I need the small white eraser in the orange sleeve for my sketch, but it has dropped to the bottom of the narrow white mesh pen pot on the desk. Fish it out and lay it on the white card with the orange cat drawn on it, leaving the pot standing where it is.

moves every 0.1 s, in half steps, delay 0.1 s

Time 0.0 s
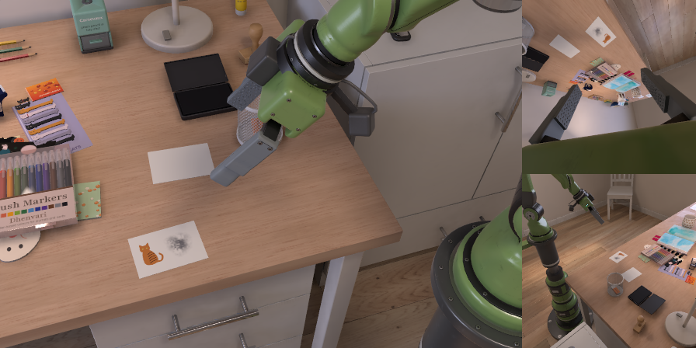C548 R493621372445583511487505401104

hold
R500502509502498499500
R503506523507496496500
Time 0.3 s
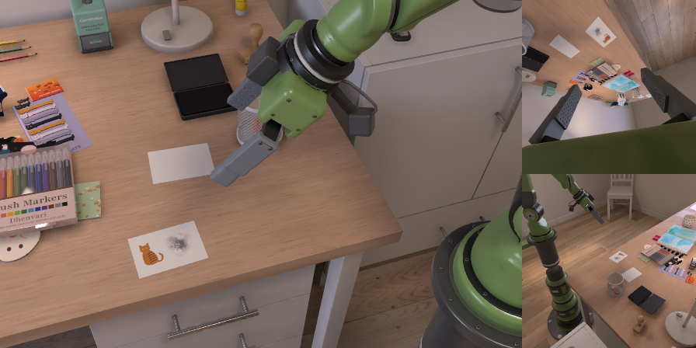C548 R493621372445583511487505401104

R507514548514490493500
R510520571521484489500
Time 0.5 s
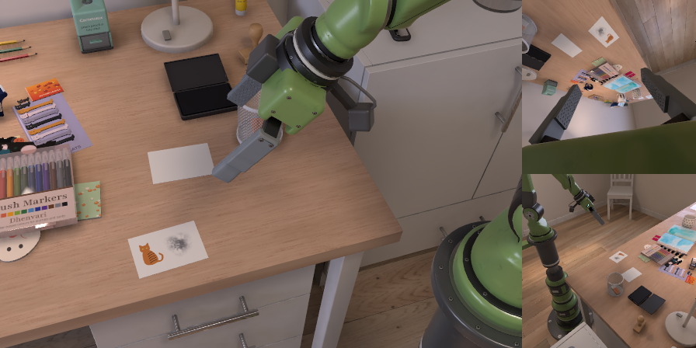C548 R493622375446583513489508401104

R512526588524478485500
R512528595525474483500
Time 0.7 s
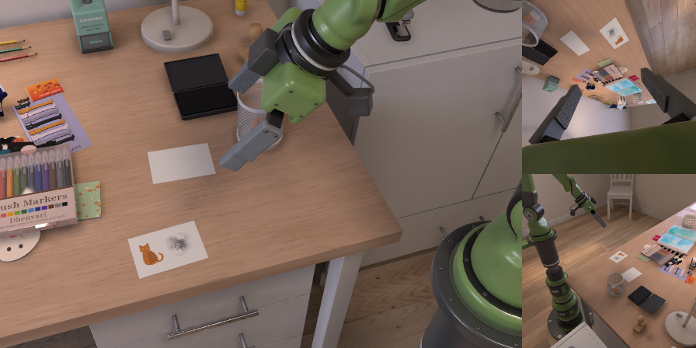C548 R494624383449584516496516401104

R513528592525470483500
R511526582520468483500
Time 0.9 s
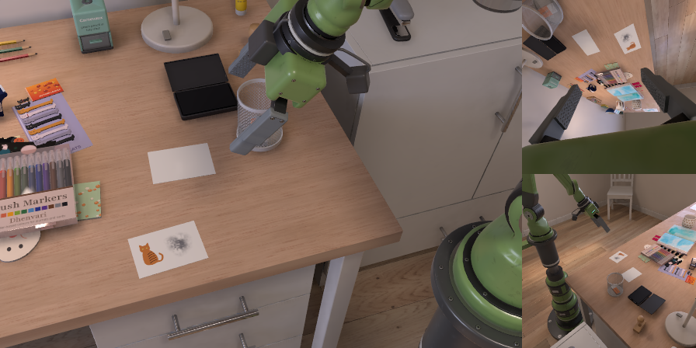C548 R496627393452586518507524403104

R510524573518466482500
R509524565514464484500
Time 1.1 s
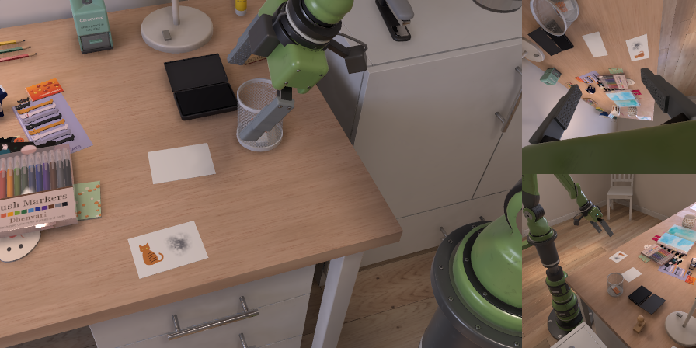C548 R497629401455588518520530407104

R509522558512464485500
R509520552510464484500
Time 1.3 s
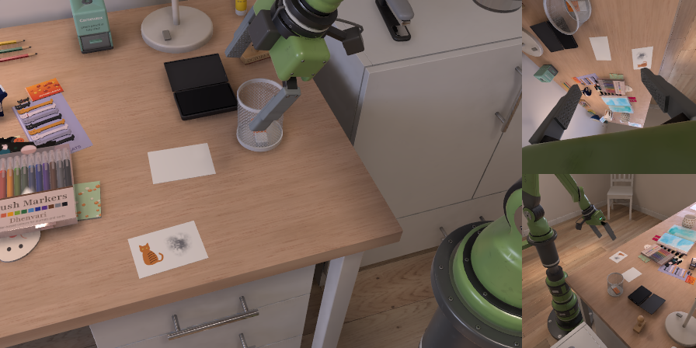C548 R498632407458589517533533411104

R507520548510462484500
R508520547508462485460
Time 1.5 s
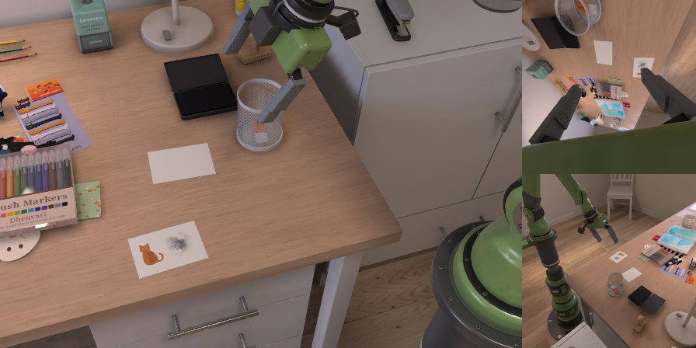C548 R498634412461591515546533417104

R508522547508462485460
R507520544508462485460
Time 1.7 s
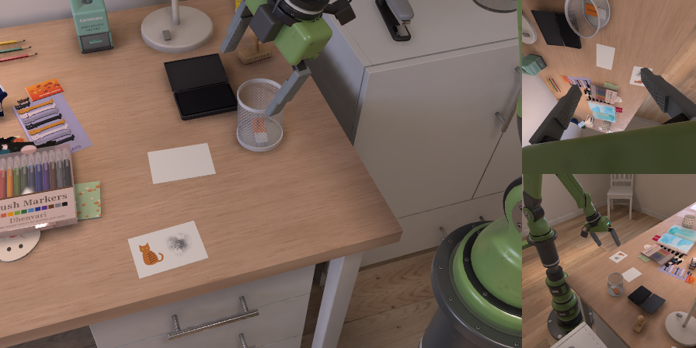C548 R499636417464593512558532425100

R507522544508462485460
R508522543506462486460
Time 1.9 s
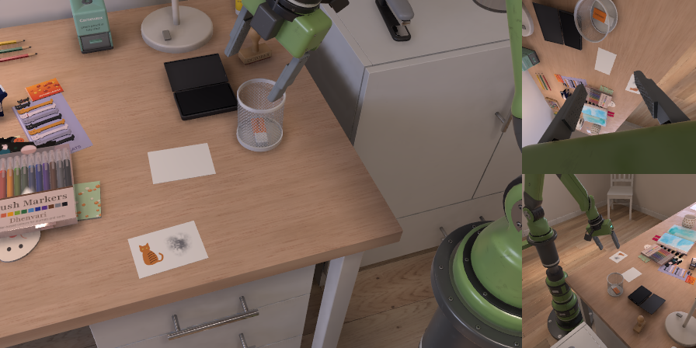C548 R500638421468594510570531435074

R508524543506462486464
R508524541506462486500
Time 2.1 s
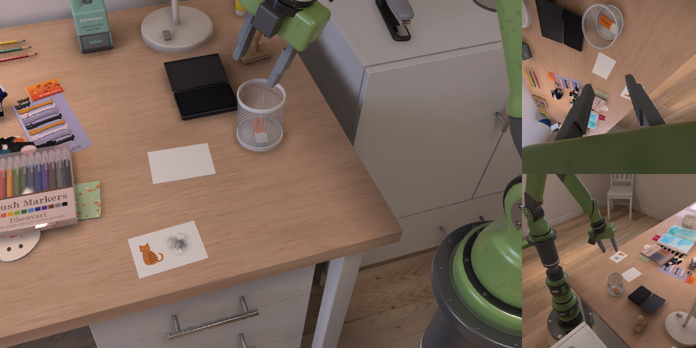C548 R501640426471595508579528446046

R508524541505462484500
R509526540505462484500
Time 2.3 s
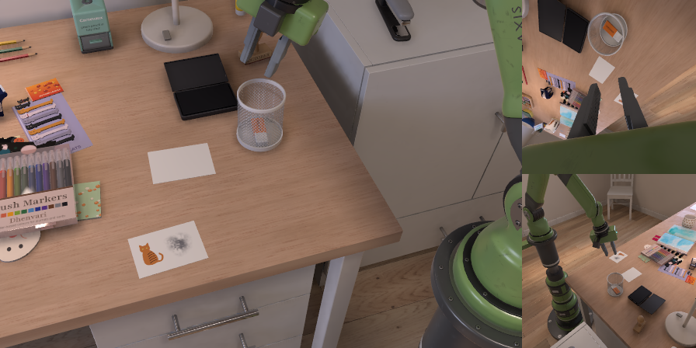C548 R502643430475597506587525457031

R510528537505462484500
R509530536505462484500
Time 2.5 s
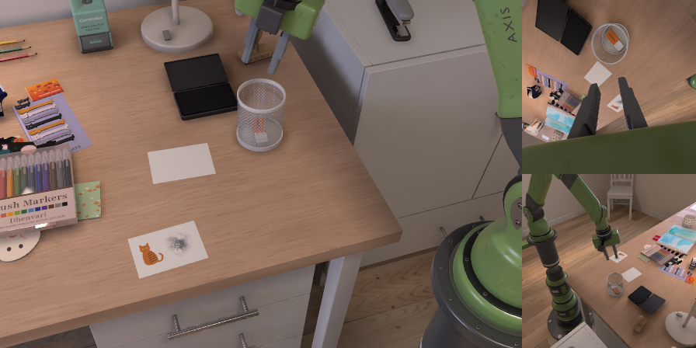C548 R503645434480598504593520470031

R507532532503462483500
R507534528500462482500
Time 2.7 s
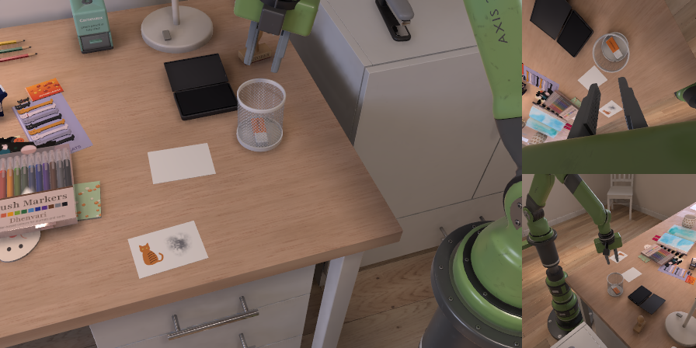C548 R503648437485599504597515483031

R507534523500464482500
R506534517499468485500
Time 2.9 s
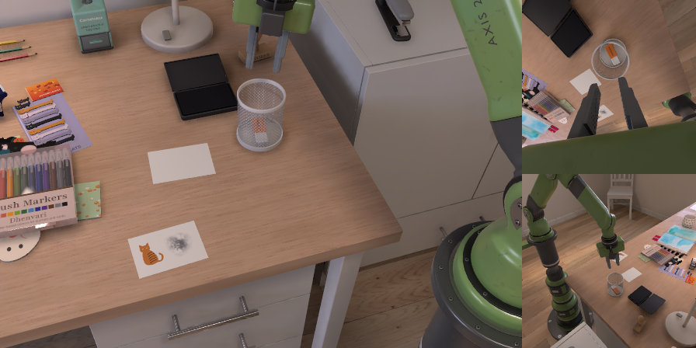C548 R504652440491600501600509496031

R505528511500474487500
R505522504499480489500
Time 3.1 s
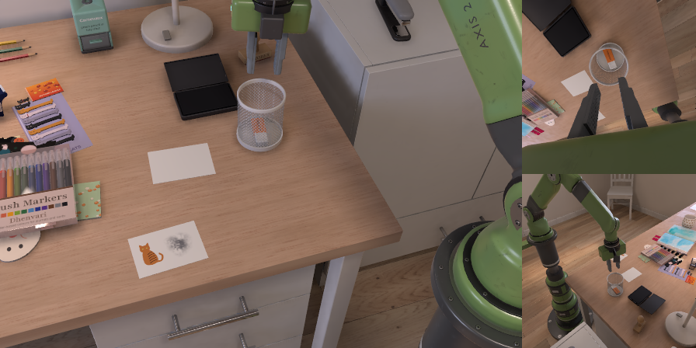C548 R505655441496600500600504507031

R503512501499488494500
hold
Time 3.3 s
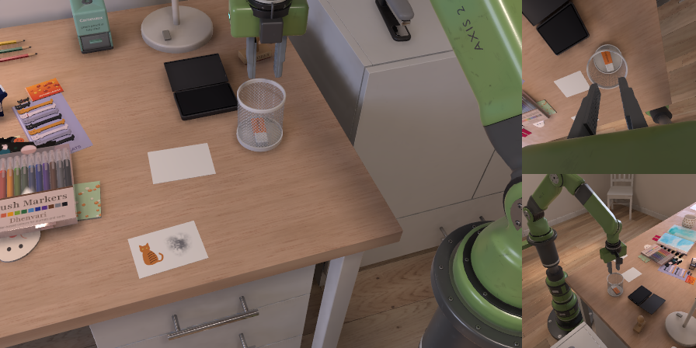C548 R505657442500600500599500513031

hold
hold
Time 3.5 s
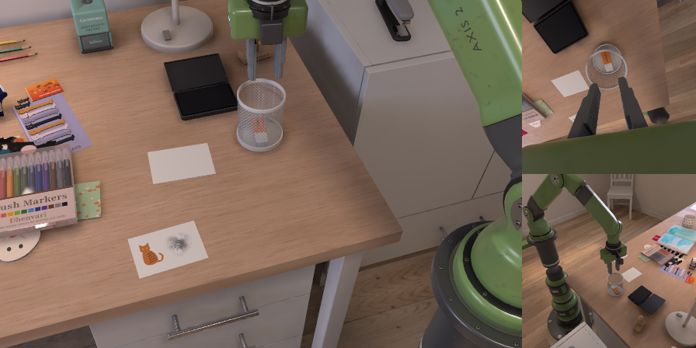C548 R505658442500600500599500514031

R496530506500498500500
R494560510500496500500
R496578509
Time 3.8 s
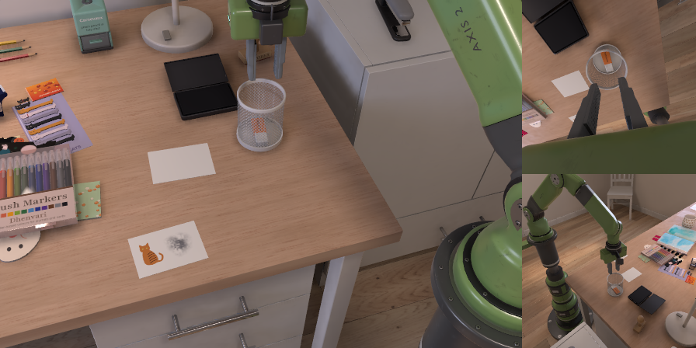C548 R505659442500600500599500515031

R497576504
R498578501
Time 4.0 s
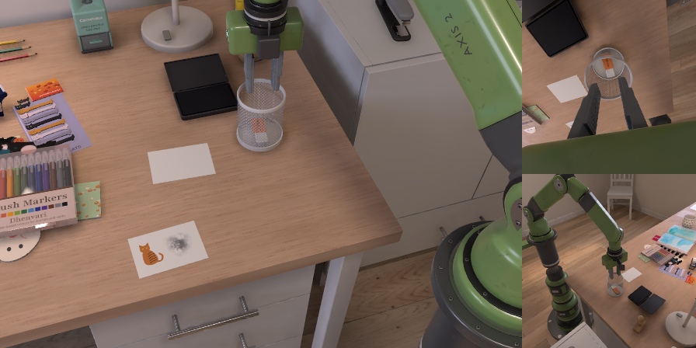C548 R505667443500600500599500516031

R500580500
R500572500
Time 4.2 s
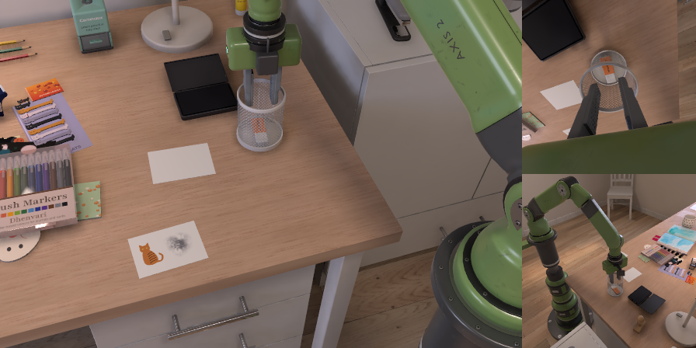C548 R505675443500600500599500516031

R500560500
R500544500
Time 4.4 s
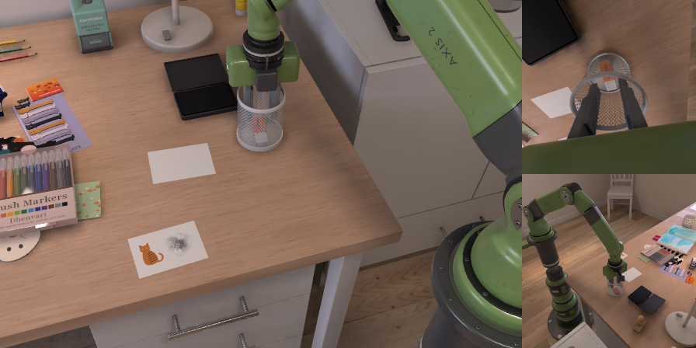C548 R505683443500600500599500516031

R500532500
R500520500
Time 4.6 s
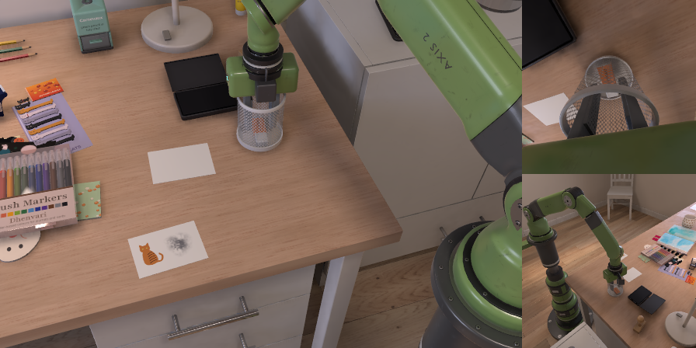C548 R505688443500600500599500516031

R500514500
R500508500
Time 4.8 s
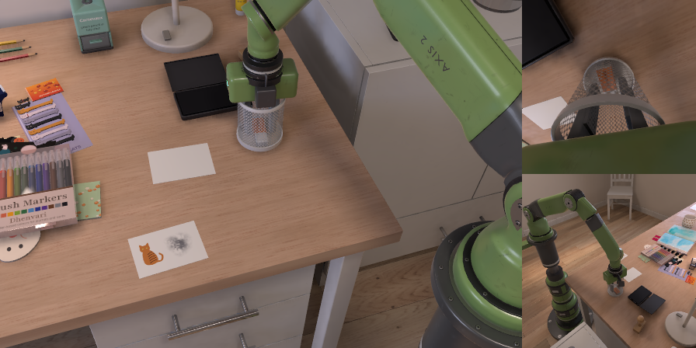C548 R505690443500600500599500516031

R500506500
R500506500500500500486
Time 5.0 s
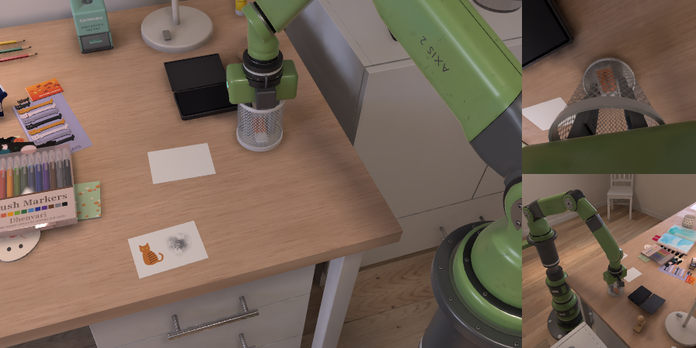C548 R504690443500600500599500516031

hold
hold
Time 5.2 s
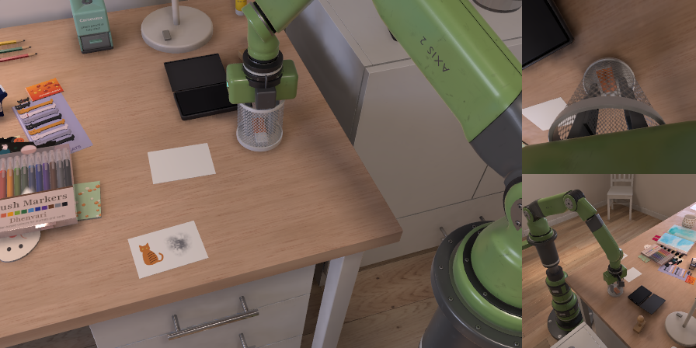C548 R504690443500600500599500516031

hold
hold
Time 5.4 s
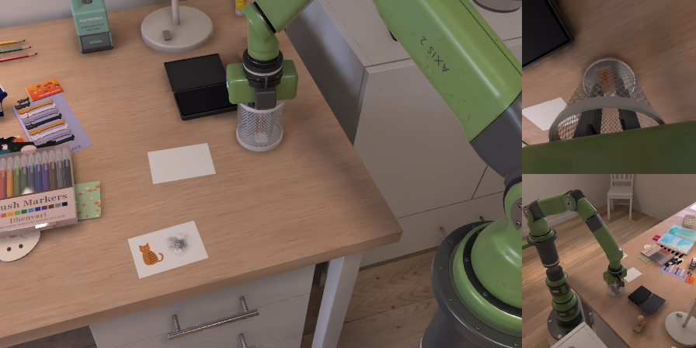C548 R504690443500600500599500516021

hold
R502494499
R502480499
R500454500
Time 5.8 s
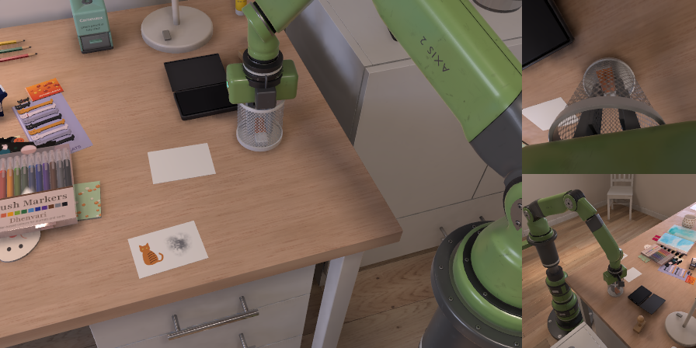C548 R504690443500600500599500516021

R500434500
R500418500
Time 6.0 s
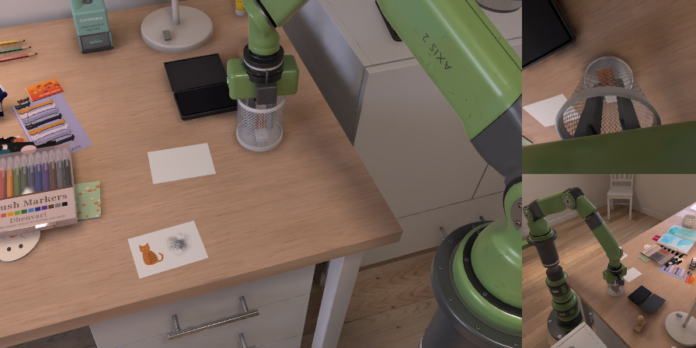C548 R505686443500600500599500516021

R500412500
R500406500
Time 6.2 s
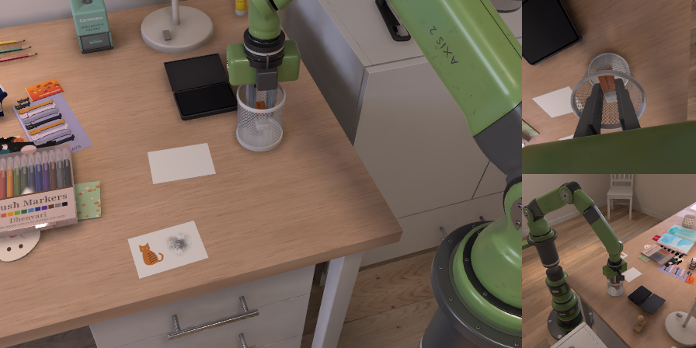C548 R505678443500600500599500516021

R498410496
R486430473
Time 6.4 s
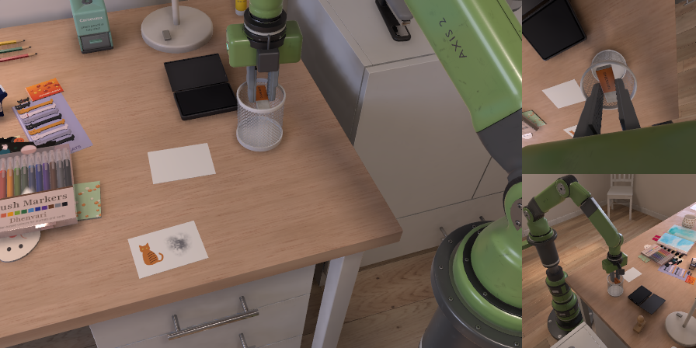C548 R504669443500600500599500516021

R470456446
R455478422
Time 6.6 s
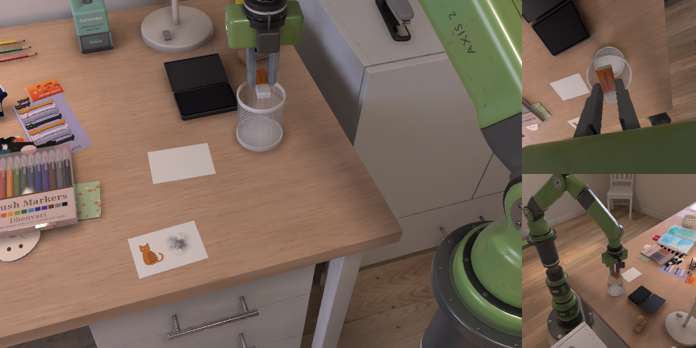C548 R504661441500600500599500516021

R446492408
R442502399
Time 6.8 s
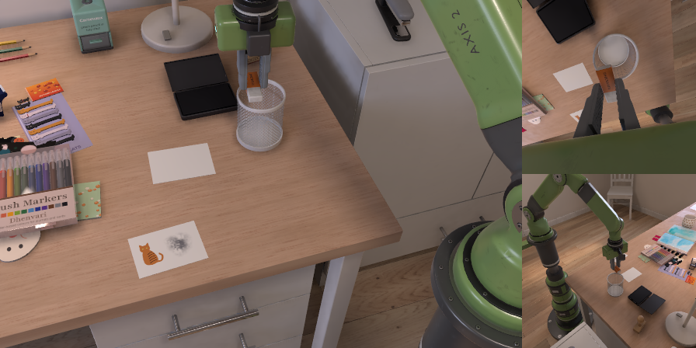C548 R500658434500600500599500516021

R443506397
R445510400
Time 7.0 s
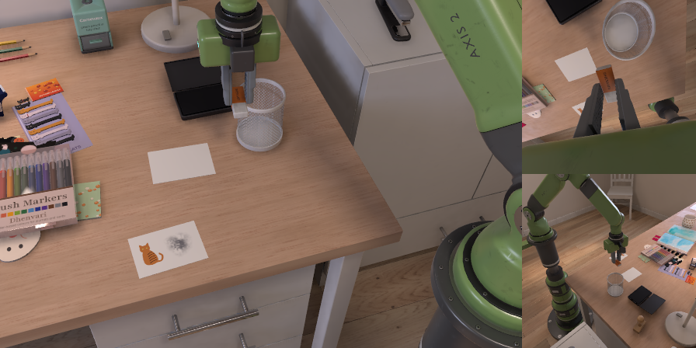C548 R494658424500600500599500516021

R445514400
R445520402
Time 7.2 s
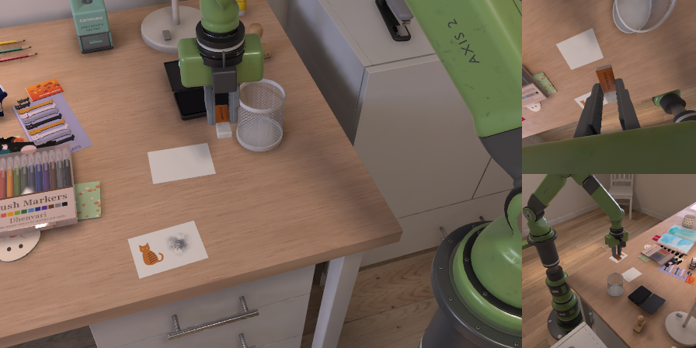C548 R488659414500600500599500516021

R445526402
R446540408
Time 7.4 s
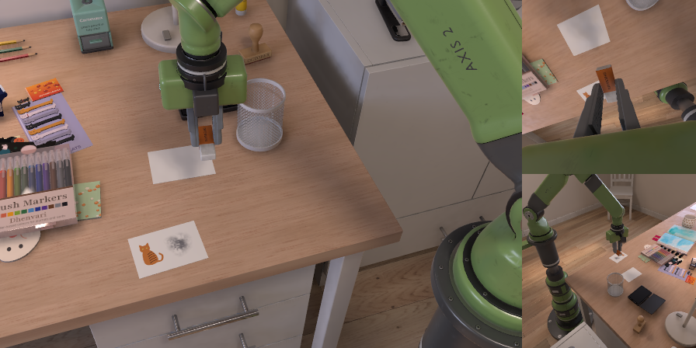C548 R482661404500600500599500516021

R448552412
R458568427
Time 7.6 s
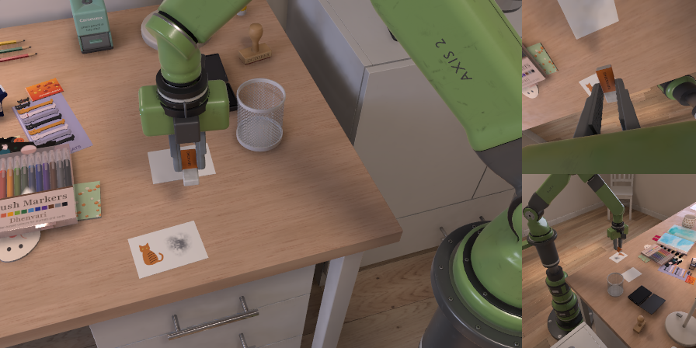C548 R477664395500600500599500516021

R468580442
R480582465
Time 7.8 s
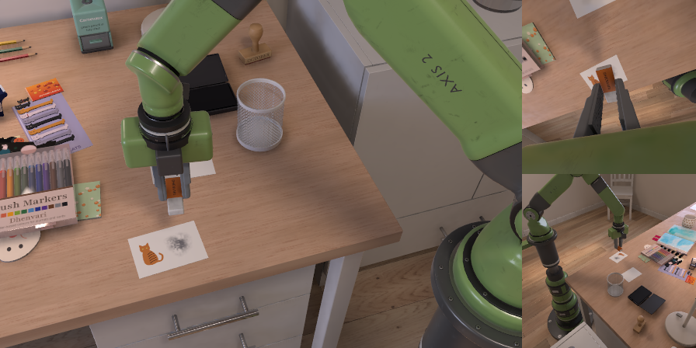C548 R473671387500600500599500516021

R491572482
R497554495
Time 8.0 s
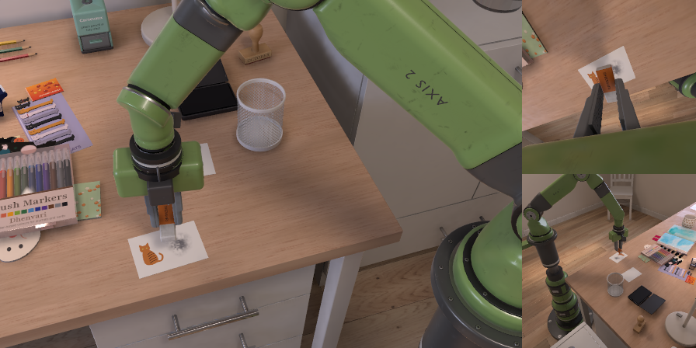C548 R470679382500600500599500516021

R499536498
R498516501
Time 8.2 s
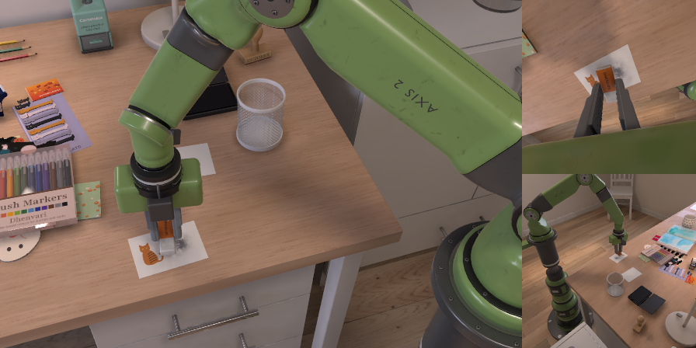C548 R470686382500600500599500516021

hold
hold
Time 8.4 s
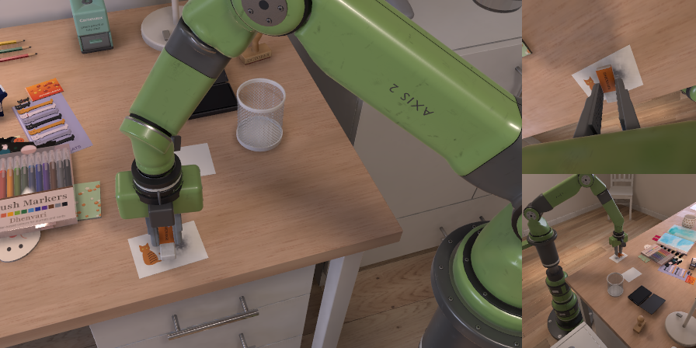C548 R470688382500600500599500516021

hold
R500508500
R500518500
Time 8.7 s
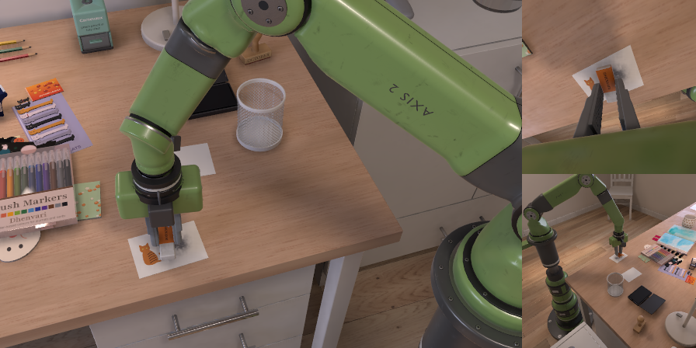C548 R470688382500600500599500516021

R500520500
R500514500
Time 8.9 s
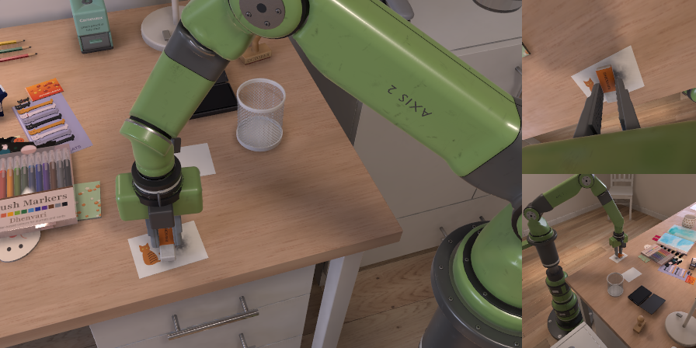C548 R470689382500600500599500516021

hold
hold
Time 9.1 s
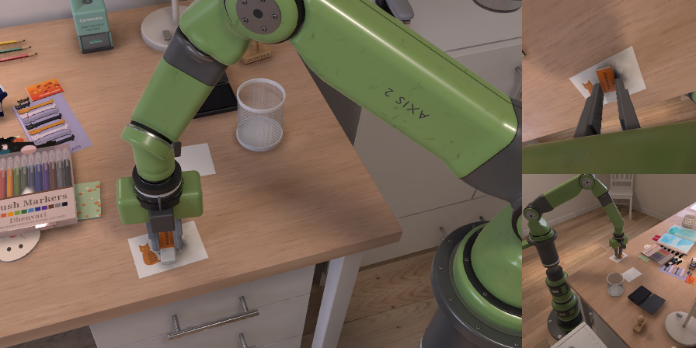C548 R470691382500600500599500516021

hold
R502500499500500500521
hold
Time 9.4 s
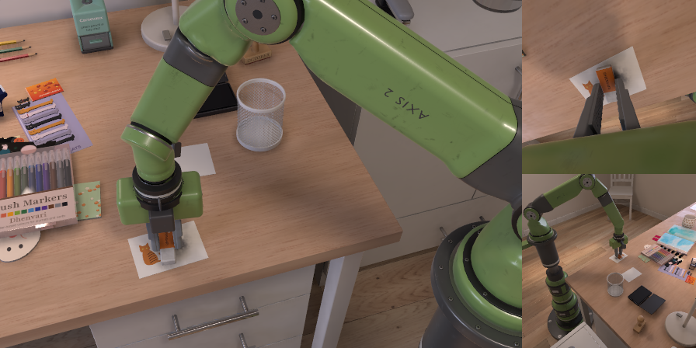C548 R470691382500600500599500516021

hold
hold
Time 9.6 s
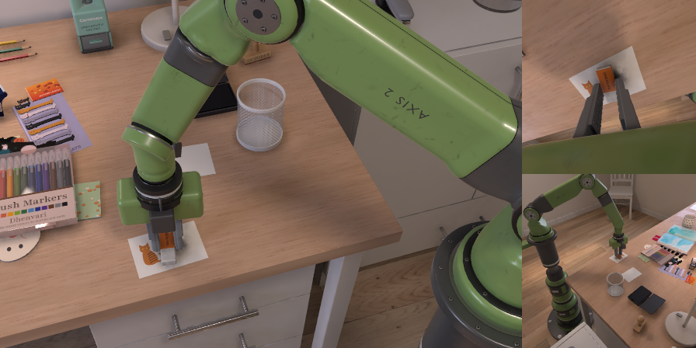C548 R470691382500600500599500516025

hold
hold
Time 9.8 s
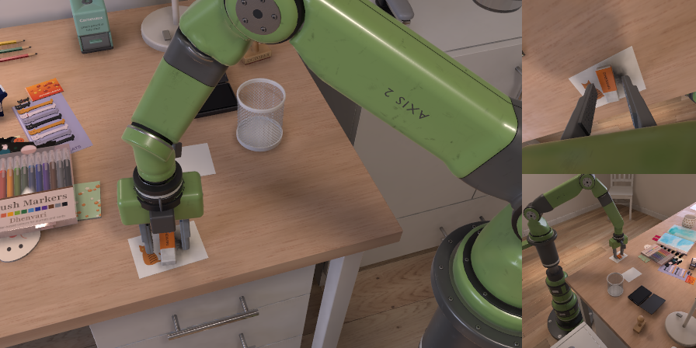C548 R470691382500600500599500516042

R498492501501498502500
R498478501504494507500
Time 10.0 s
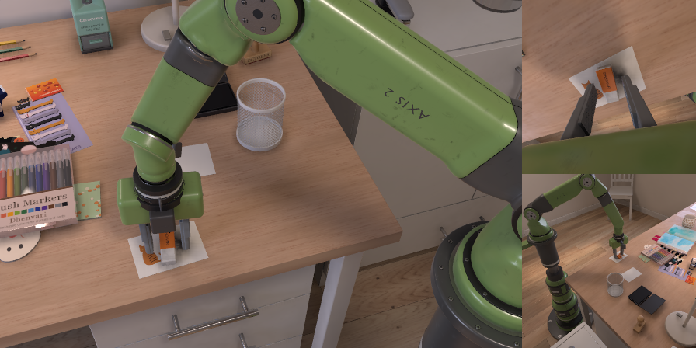C548 R470691382500600500599500516042

R498460501507490514540
R500444500511484521540
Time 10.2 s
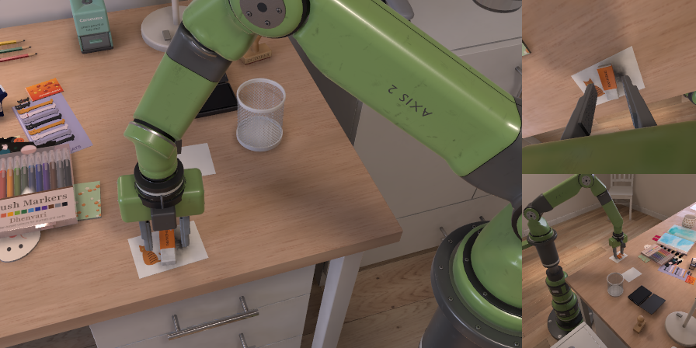C548 R470688382497600502598503519042

R504436498513480525540
R507438496515478526540
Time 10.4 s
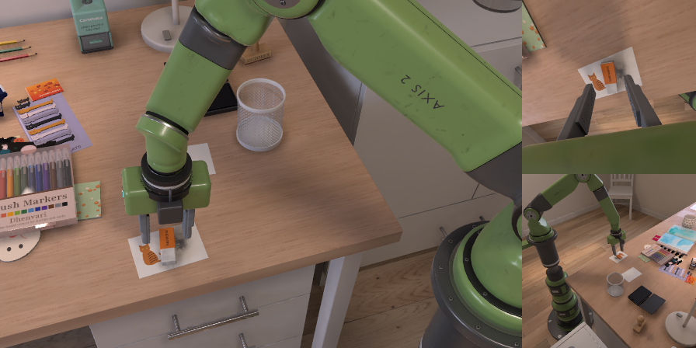C548 R470682382488599505596510525054

R511442495516478528540
R514444493515478528529
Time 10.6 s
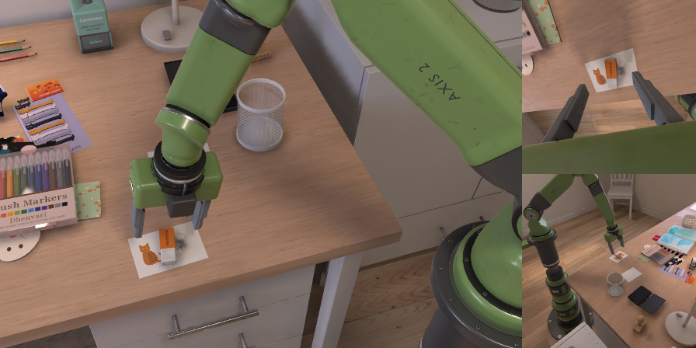C548 R471676382479597510593517533082

R519446493515478528500
R522448491515478528500
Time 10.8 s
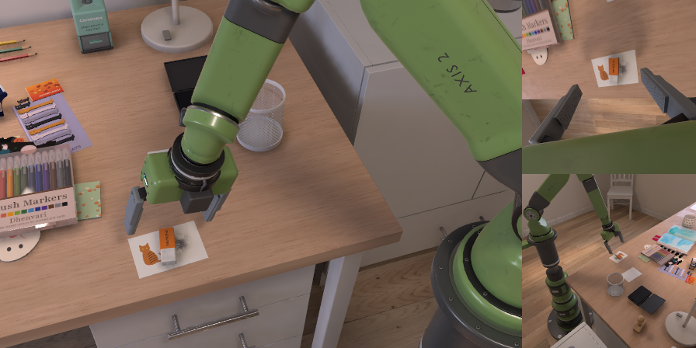C548 R472670381468594512588524541104

R526452489515478528500
R527456486514480527500
